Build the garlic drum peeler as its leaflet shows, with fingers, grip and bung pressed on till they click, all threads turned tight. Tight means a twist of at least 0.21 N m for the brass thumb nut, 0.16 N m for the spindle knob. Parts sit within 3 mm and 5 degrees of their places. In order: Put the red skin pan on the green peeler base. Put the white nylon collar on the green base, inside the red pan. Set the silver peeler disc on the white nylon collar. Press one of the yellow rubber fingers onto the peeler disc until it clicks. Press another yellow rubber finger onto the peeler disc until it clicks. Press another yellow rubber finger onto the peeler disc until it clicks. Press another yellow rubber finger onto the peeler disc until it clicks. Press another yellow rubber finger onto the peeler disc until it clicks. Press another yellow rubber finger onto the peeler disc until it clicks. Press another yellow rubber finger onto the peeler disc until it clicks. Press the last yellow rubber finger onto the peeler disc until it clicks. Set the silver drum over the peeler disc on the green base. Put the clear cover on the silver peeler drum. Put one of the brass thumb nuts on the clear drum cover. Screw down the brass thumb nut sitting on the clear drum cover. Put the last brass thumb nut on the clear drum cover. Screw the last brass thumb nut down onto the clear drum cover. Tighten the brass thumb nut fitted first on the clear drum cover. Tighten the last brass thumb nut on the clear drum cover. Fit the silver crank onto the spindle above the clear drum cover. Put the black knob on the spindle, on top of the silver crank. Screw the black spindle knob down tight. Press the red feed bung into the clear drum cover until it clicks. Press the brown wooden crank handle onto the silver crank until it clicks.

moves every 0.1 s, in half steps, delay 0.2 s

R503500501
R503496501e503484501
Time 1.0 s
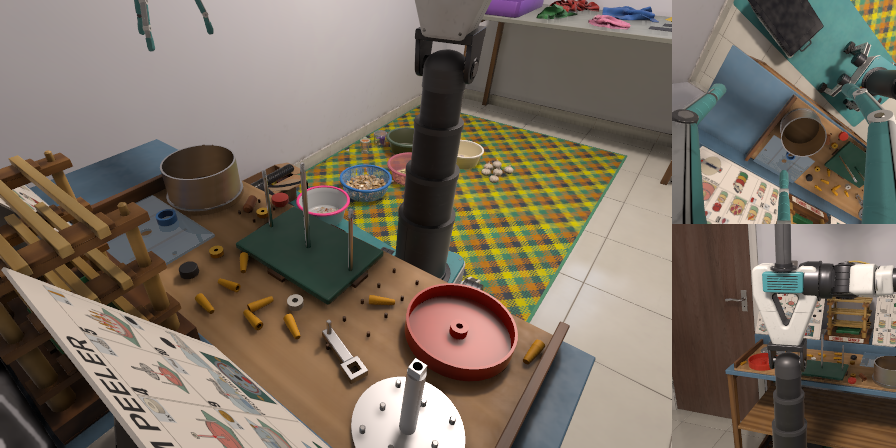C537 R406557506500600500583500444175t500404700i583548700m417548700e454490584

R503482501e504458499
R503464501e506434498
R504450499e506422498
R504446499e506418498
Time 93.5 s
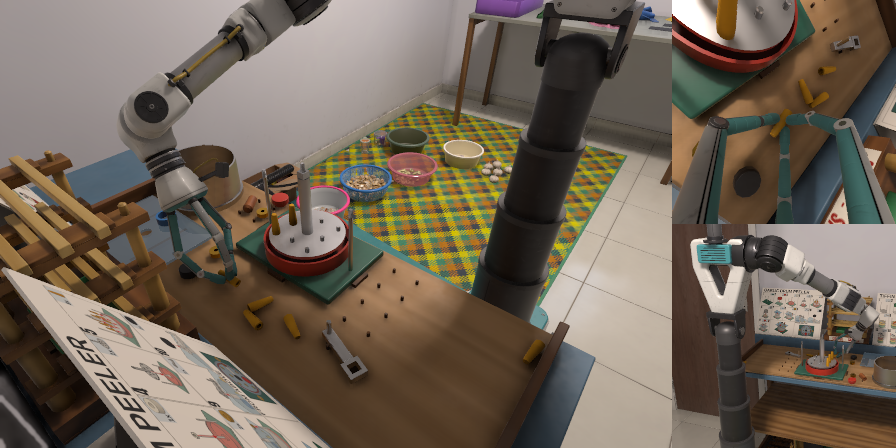C537 R452629384542582462463477410010t500487699i508505697m491507699e488529463

R569404538580588458500e475442550
R570410539589594458500m508490496
R565436533593598462500m507489496
R557466527597600467500
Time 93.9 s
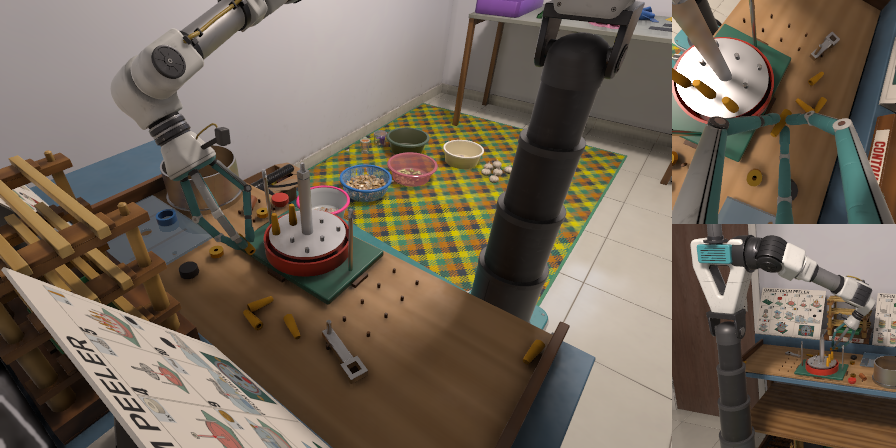C537 R461614390546585474430517431009t500487698i508505698m491506698e484522476

R549502518599600473500
R541524509599598478500
R537538505599594484500i497497499
R534542505595586489500t500508497i500499500m506490496
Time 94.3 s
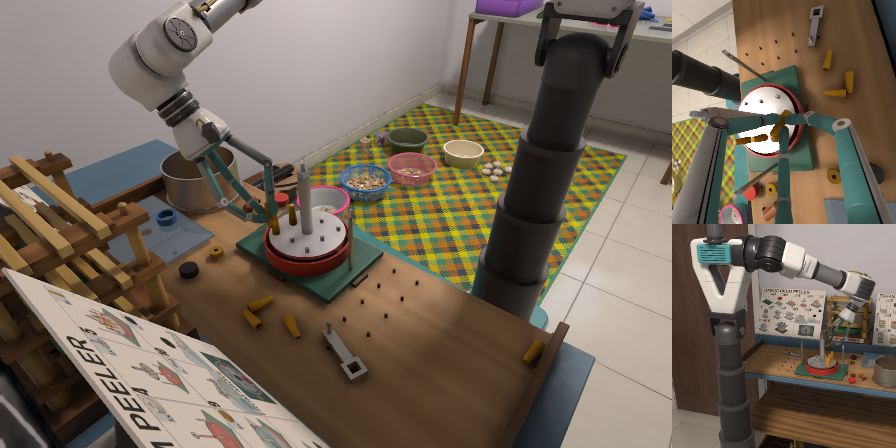C537 R471606396553584491415553497008t500487699i507504697m491505698e482517475

R528534504580570496500t500507498i502501501m505491497e505510431
R522526504561552499500t500508497
R514514504537530502500t500509497i500499500m507490496
Rt500508497i501500500m506491497
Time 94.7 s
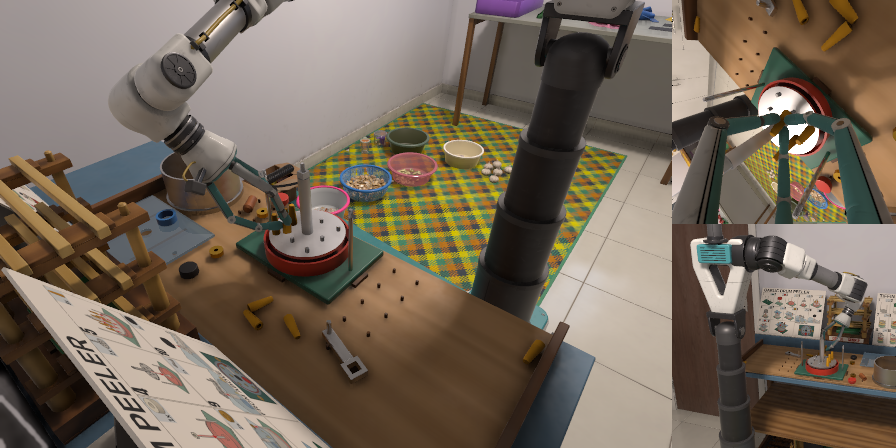C537 R477612398560580507435543563009t500487699i507503697m490506699e483521463

hold
Ri501501500
hold
hold
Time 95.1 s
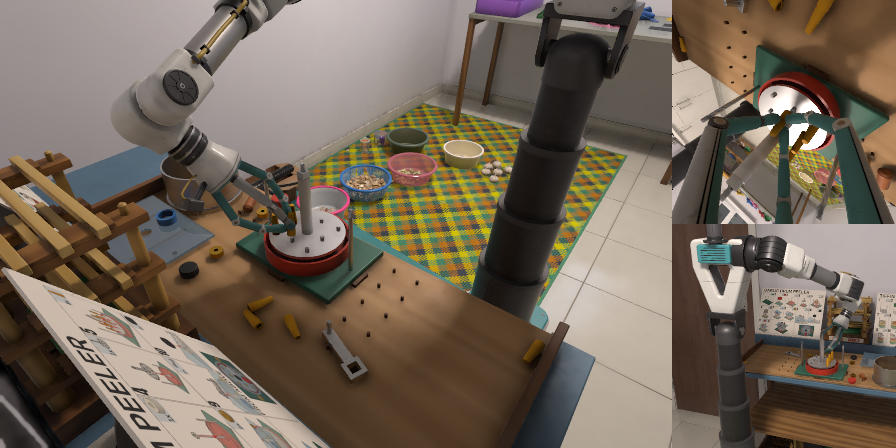C537 R478614399561578512444531577010t500487698i509504698m490506699e483521459

Rt500503499i498500499m505495498
hold
R503502497500502500500i499500500
Rm504495498
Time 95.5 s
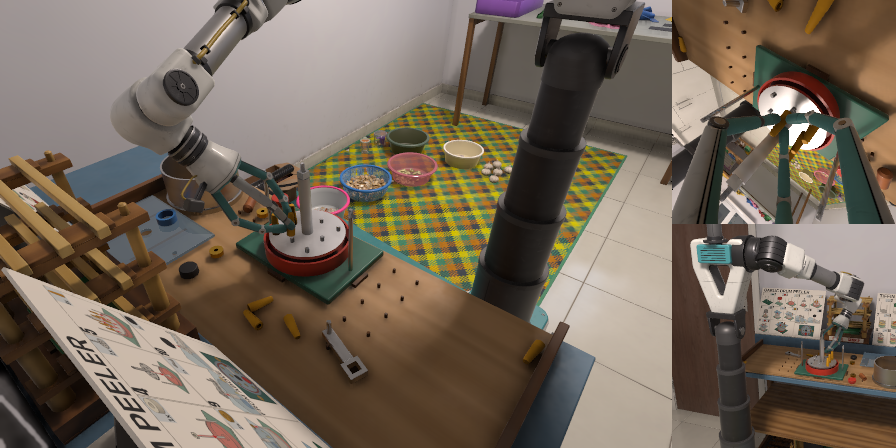C537 R478614399561578512444531577010t500487698i509505698m489506699e483521459

hold
hold
R503500500503500500500
R503502500506500497500
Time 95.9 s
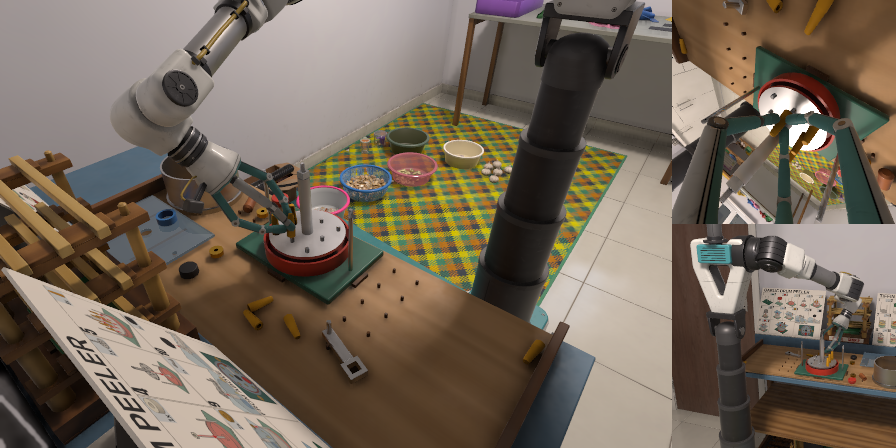C537 R478614398561578512445531577010t500487698i508505698m489507699e483521459

R501504499510500496500
R501506499514500495500
R500508497516498497500
R501508499516498497500
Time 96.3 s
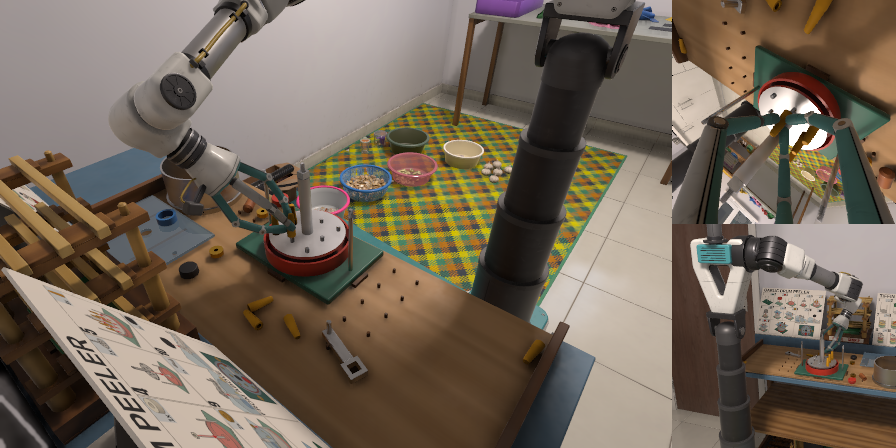C537 R478614398562577514445530578010t500487698i508505698m489507699e484521457

R501512499513500496500
R503516500509500498500
R503516500
R503514500
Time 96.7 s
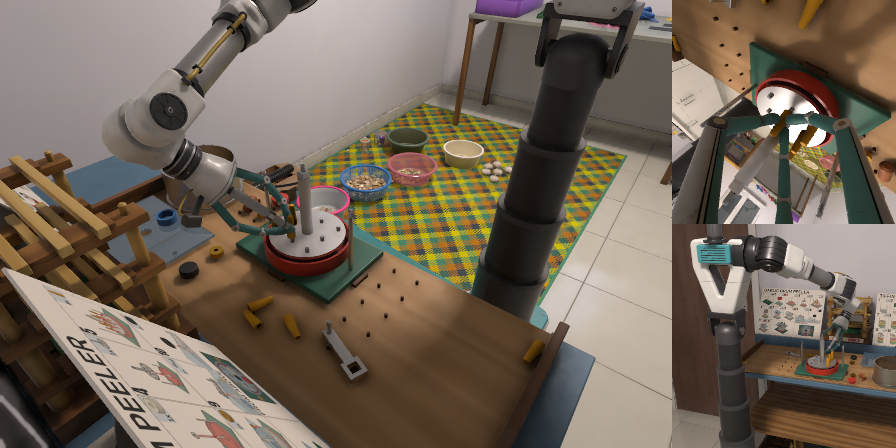C537 R478616398564574520446525580010t500487698i508505698m489507699e486523448

hold
hold
hold
hold
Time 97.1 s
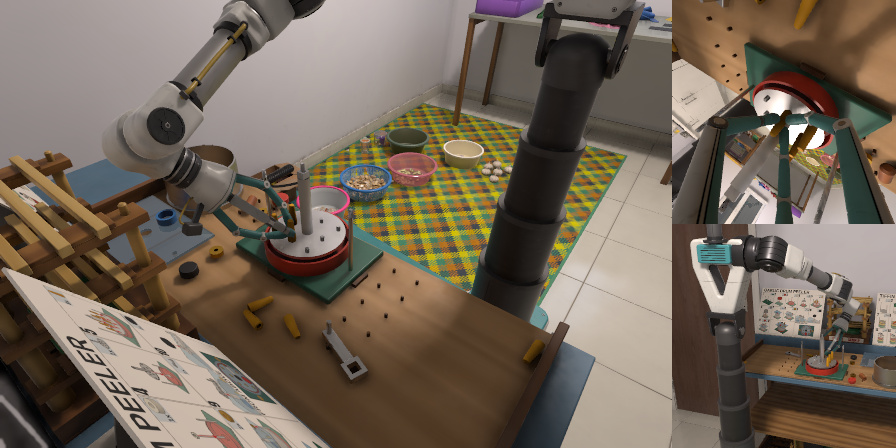C537 R478618399564573522446524581010t500487698i508505698m489507699e488524444

Rt500502500m502497499
Rt500501500m501500500
Rt500499500i501501500m499500500
Rt500498500i502501500m498501500
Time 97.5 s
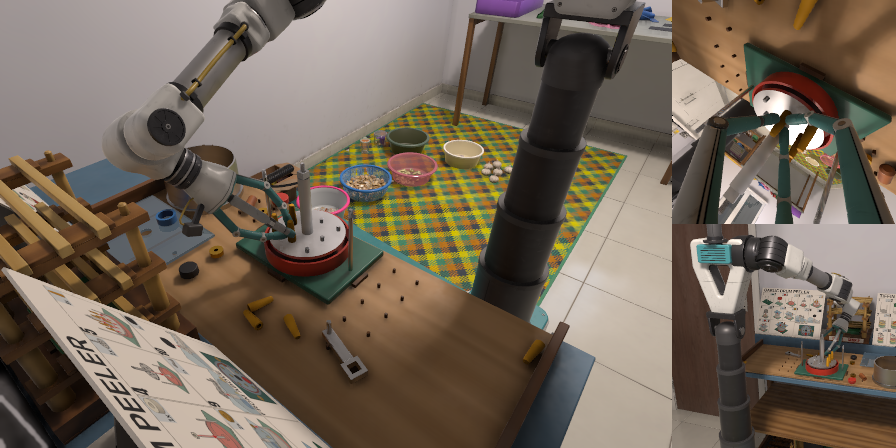C537 R478618399564573522446524581011t500486699i508505698m489507699e488524444

Rt500498500i503502500
Rt500497500i503502500m498501500
Rt500498500i505503501m497502500
Rt500498500i505502501m497501500
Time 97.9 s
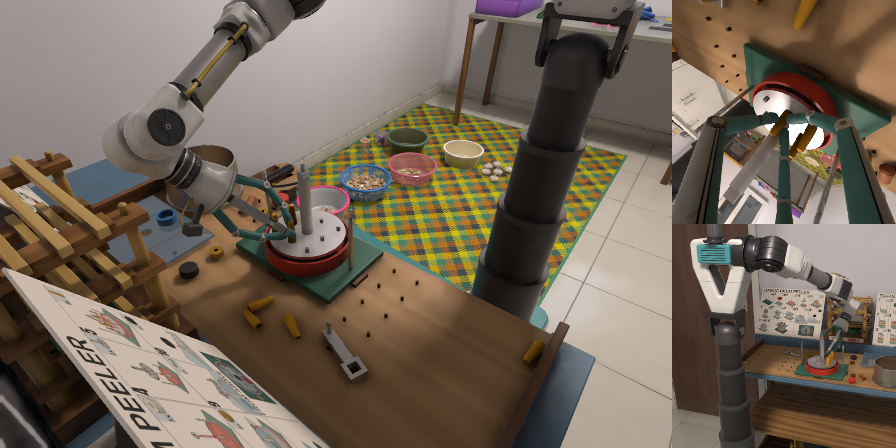C537 R478618399564573522446524581015t500484699i510506698m487508699e488524444

Ri504502501
R504496502498498504500i502501501
R507490502491494511500t500499501
R511480503483486520500
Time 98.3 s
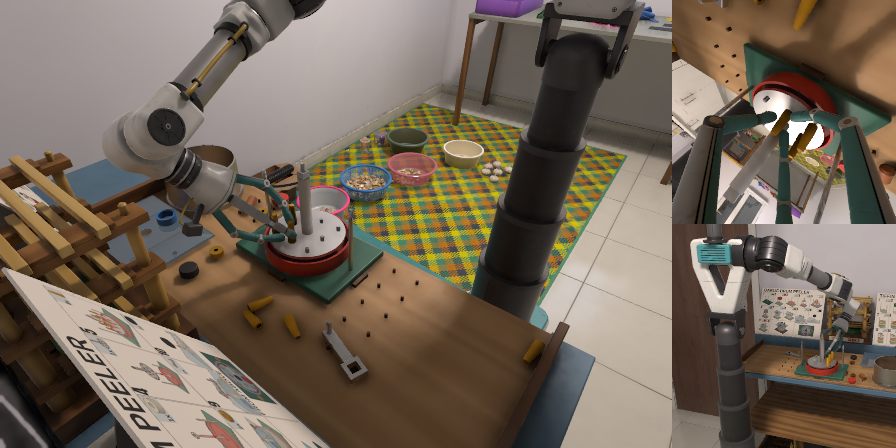C537 R478618399564573522446524581023t500482699i515509699m484509699e488524444

R517470507474480528500
R522462507468474537500m499500500
R525458507464466546500
R528460507460460555500i501500500
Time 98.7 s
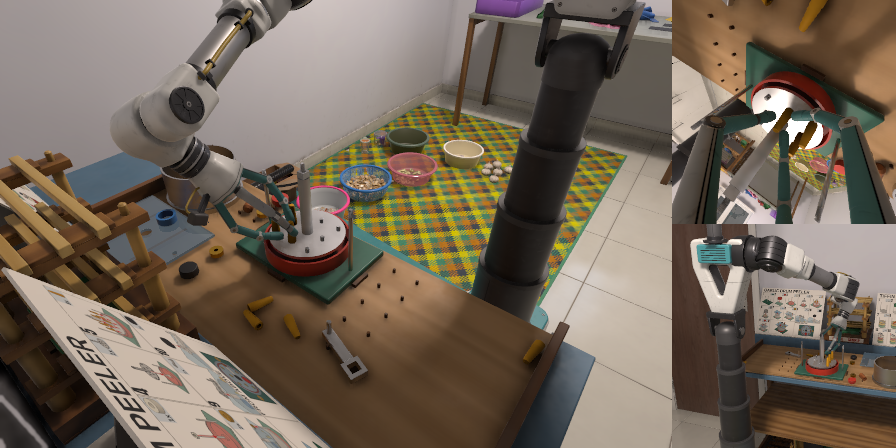C537 R478616399556581520438524575025t500480700i516509699m484509699e484521456

R528470507461454559500
R525480504466454558500
R523490501473458551500e502476571
R516496499481468539500
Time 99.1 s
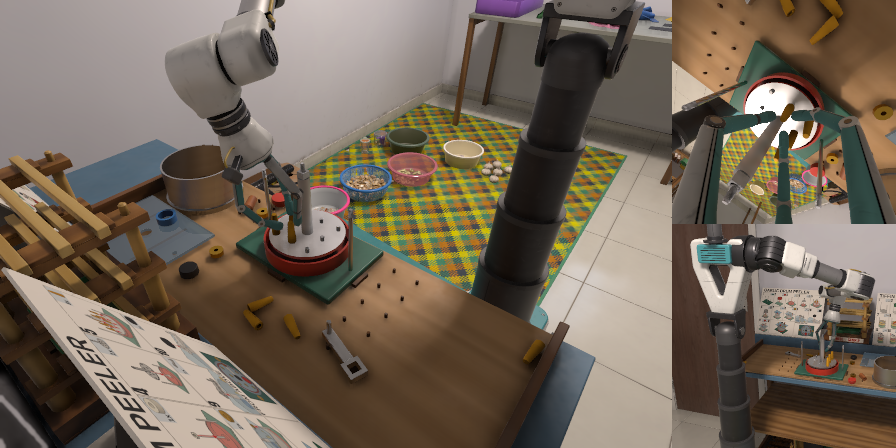C537 R479611400526596510418516556026t500480700i517509699m483509699e481515478

R510498499
hold
hold
hold
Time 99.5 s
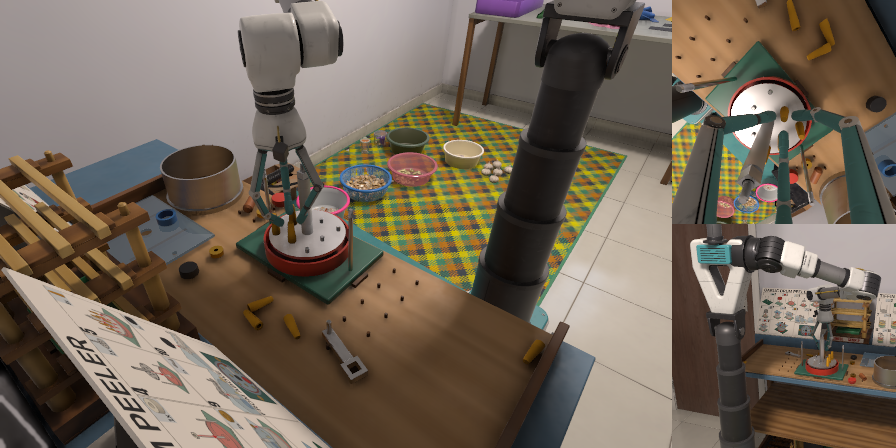C537 R480610399501600501407500537026t500480700i517509699m483509699e481513487

R503500500t500503500i498500500m502499500
Rt500506500i496498500m505498500
R503498500t500506500i496498500
Rt500506500i496498500m504498500
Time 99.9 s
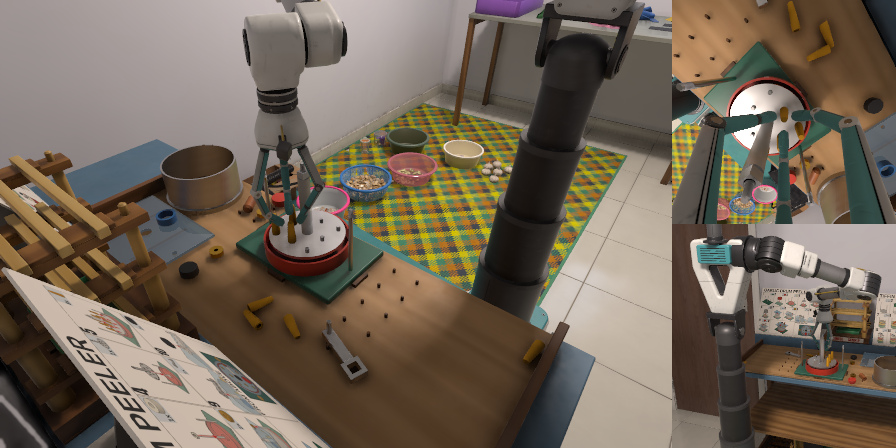C537 R480610399500600500407500536023t500483700i516509699m484509699e482512487

R503502500t500506500i496498500m504497500
Rt500506500i496498500m504497500
R503504500t500506500i496498500m504497500
R503504500t500505500i496498500m504498500
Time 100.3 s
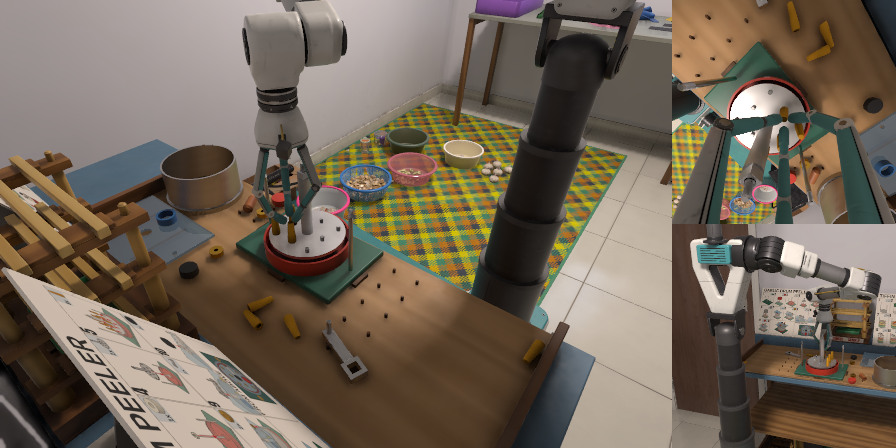C537 R480610399500600500407500536009t500491700i511506699m490506700e481512487

R503508500i496498500m505498500
R503510500i496497500m505497500
R503514500t500502499i496497500
R504516502t500504499i497498499m504497498
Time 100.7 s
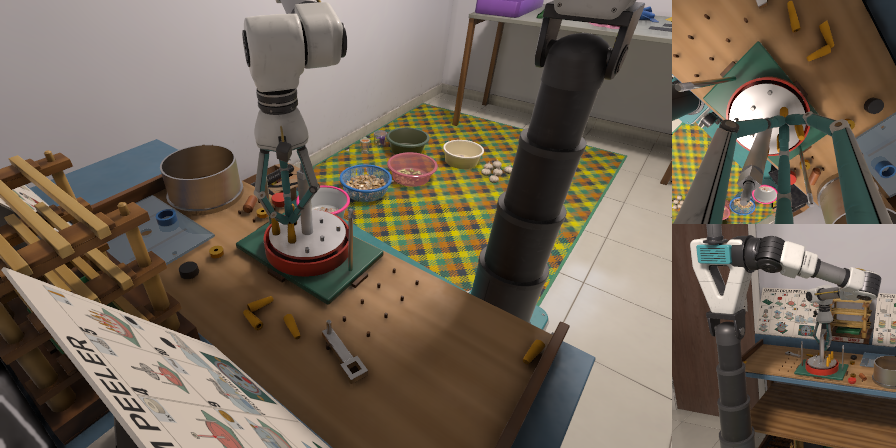C537 R480610399500600500407500536000t500496700i507504700m494504700e482513487

R503520503t500510497i490494496m511493495
R504522504i491494495
hold
hold
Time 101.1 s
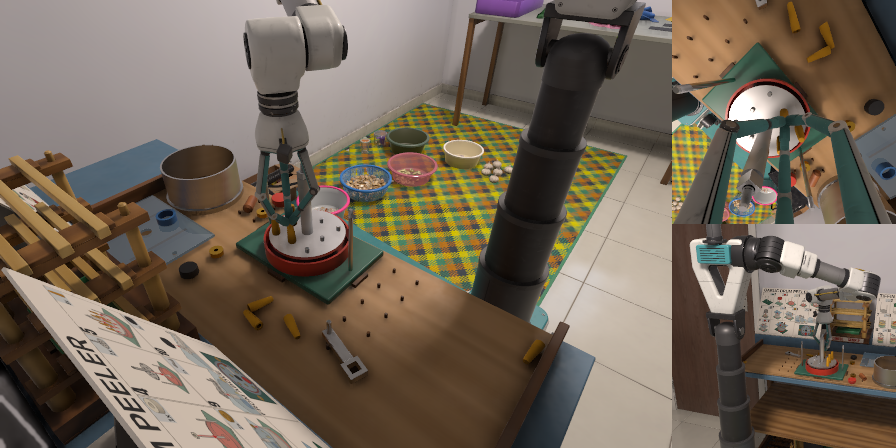C537 R480611399500600499407500536000t500497700i506504700m495504700e482513487

Rt500508497
hold
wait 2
R501514504
R503508503
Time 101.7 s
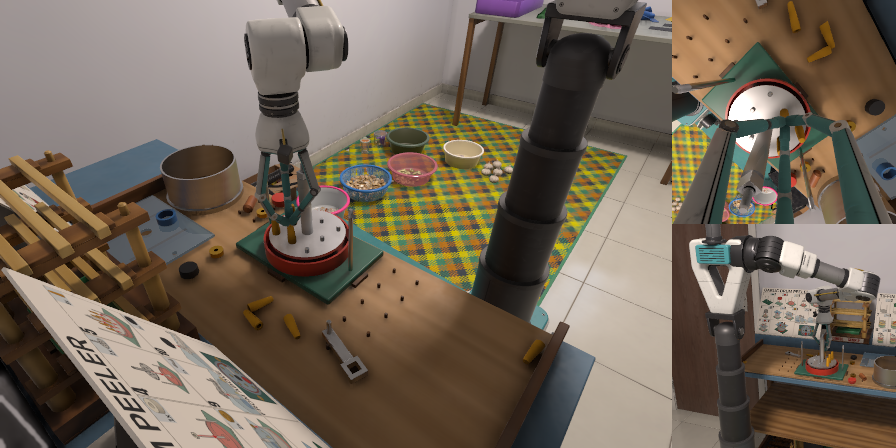C537 R480611399500600499407500536000t500497699i505505699m494505700e482513487

R503498500t500503499i496496498m506495497
R503488492500502500500t500499500i498498499m502497498
R505486466500506500500t500490500i506502500m494502499
R505490437500510500500t500485500i511506500m489506499
R507506400500516500500t500485500i513507500m487507500
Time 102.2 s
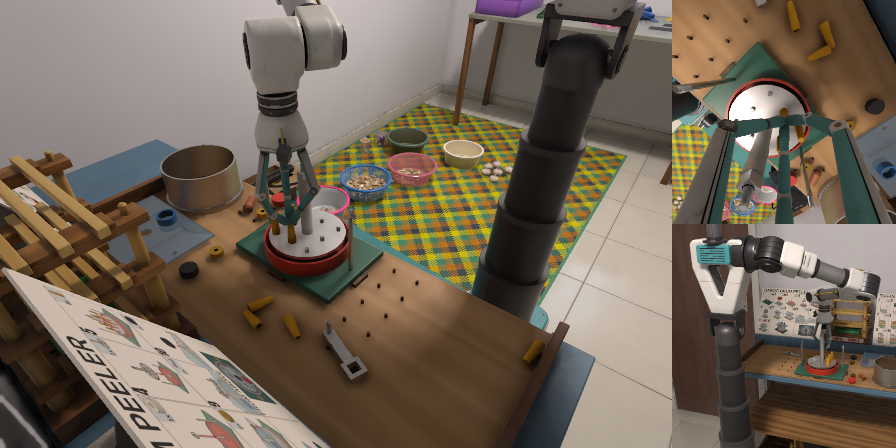C537 R480610398500600500407500537000t500495699i506504699m494504700e482513487

R505520374501520501500
R508532359500524503500i503502500
R509540357500524503500e521538365
R512550373499522501500
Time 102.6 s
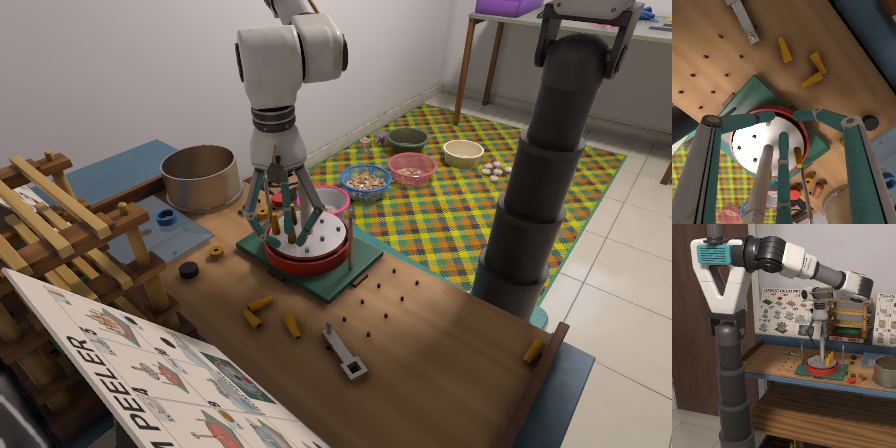C537 R480611382501600500411500545031t500478699i519511699m481511699e482518474

R514556396499516501500
R515556430499510501500
R513546461499506501500
R509528484
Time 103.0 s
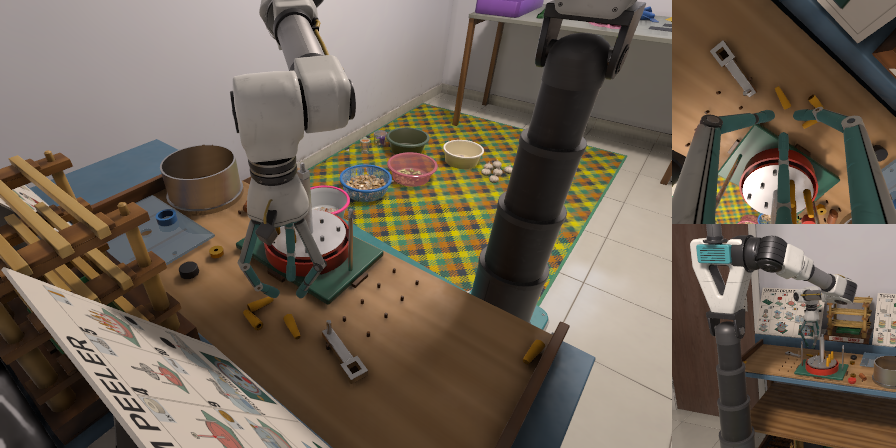C537 R482620362500600500416500555031t500478699i519511699m480511699e486525452

R506514495
hold
hold
hold
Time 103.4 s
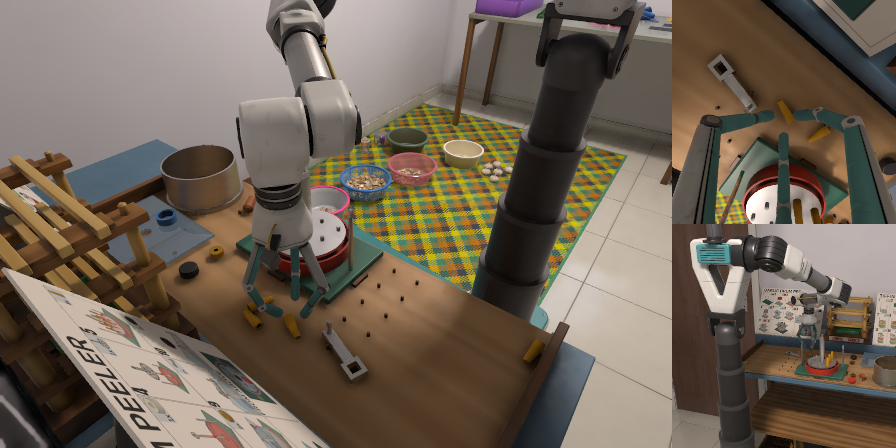C537 R483624358500600500417500556031t500478699i519511699m480511699e489528447

R503508500
R503516500
R503532500
R503544500
R501552501
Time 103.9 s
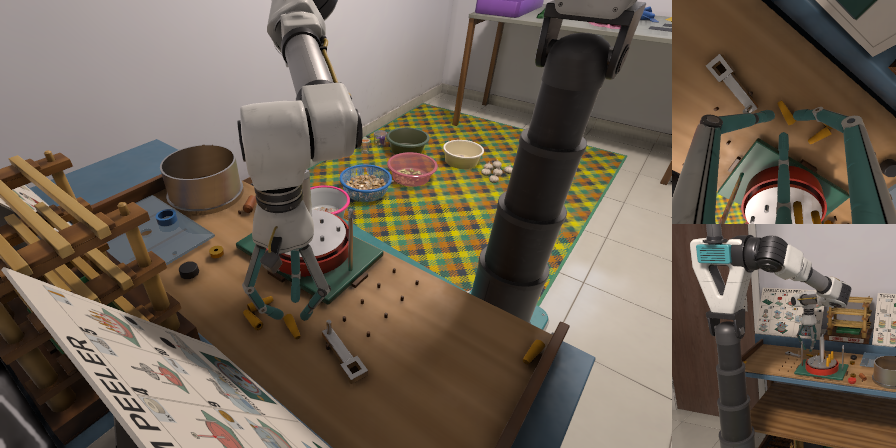C537 R483626358500600500417500556031t500478699i519511699m480511699e490529447

R503550503
R503538500
R503524500t500502500i499499500m502499500
R503514500t500508500i494496500m507496500
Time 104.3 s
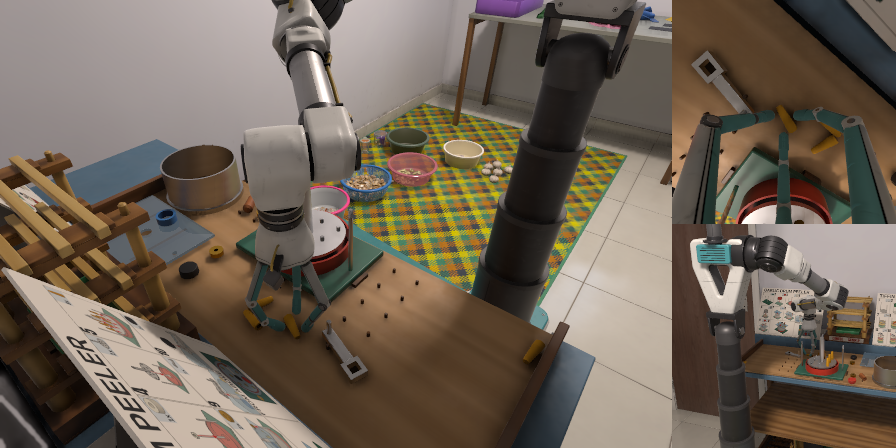C537 R483633358500600500417500556031t500478699i519511699m480511699e492532445

Rt500501500i499499500m502499500
Rt500505499i493496498m507496498
Rt500509497i488493496m513493496
Rt500511497i487492496m515492495
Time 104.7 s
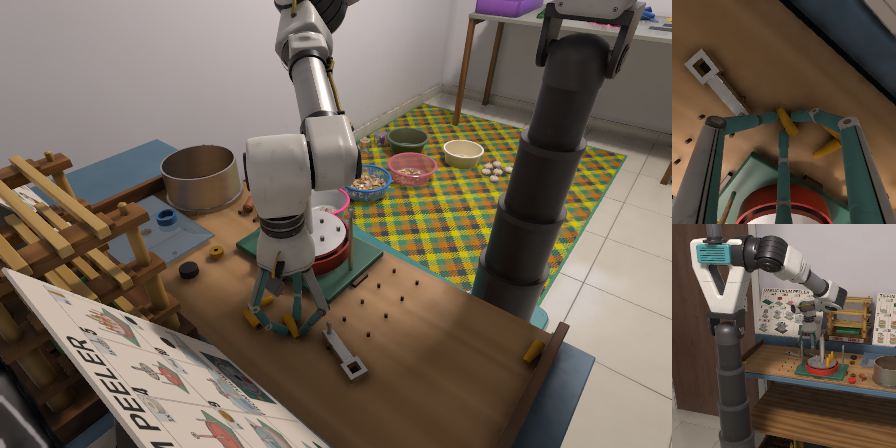C537 R483635359500600500417500556023t500482699i516509699m484509699e493533445

Ri487493496m511496497
Rt500504499m511499497
Rm507503498
Ri488492496m506505499
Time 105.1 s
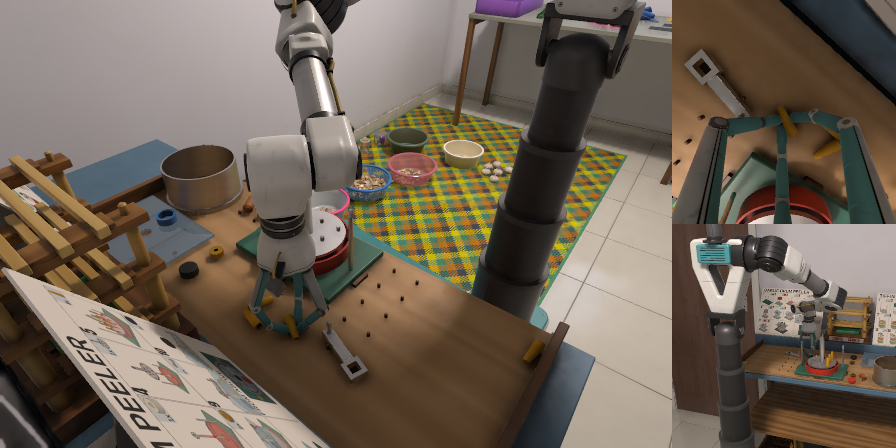C537 R483636358500600500417500556010t500490697i514508698m491501697e493533445

Rm507505499
Rm507505499
Ri488491495m508505499
R500500500m508505499
